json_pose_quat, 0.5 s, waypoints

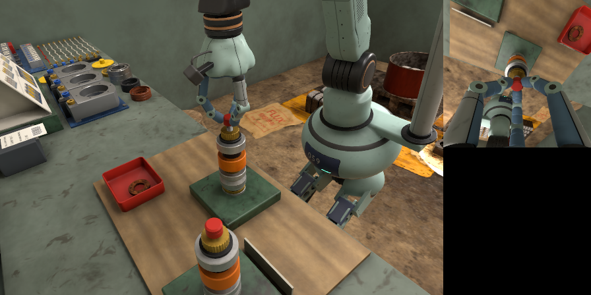R 465 86 1087, 0 0 -100, -12 -99 0, 15, tips 0 -16 145, 14 8 145, -11 7 145. Base. Camera 734 474 1365, -43 -68 -60, -81 58 -7
{"arm": {"position": [0.465, 0.086, 1.087], "rotation": [0.001, -0.998, 0.062, -0.001], "gripper": 0.015, "thumb": [0.000, -0.016, 0.145], "index": [0.014, 0.008, 0.145], "middle": [-0.011, 0.007, 0.145]}, "base": [0.000, 0.000, 0.000]}

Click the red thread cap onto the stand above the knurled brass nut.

{"arm": {"position": [0.465, 0.086, 1.080], "gripper": 0.022, "thumb": [0.000, 0.011, 0.127], "index": [-0.019, -0.012, 0.116], "middle": [0.021, -0.011, 0.118]}}
